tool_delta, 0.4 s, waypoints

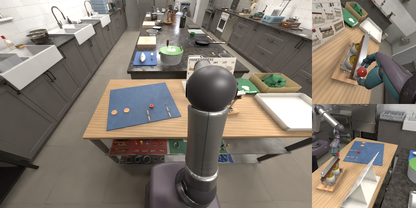R 345 473 506, 0 100 0, 100 0 1, 40, tips 16 20 124, 24 74 125, 6 76 125, -10 41 58, -22 41 52. Base. Head 0 48. Camera 1511, 0 74 67, 100 0 0

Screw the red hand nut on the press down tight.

R500499500500499400502t499498500i499501500m500500500r500499505l501499506 B500499500
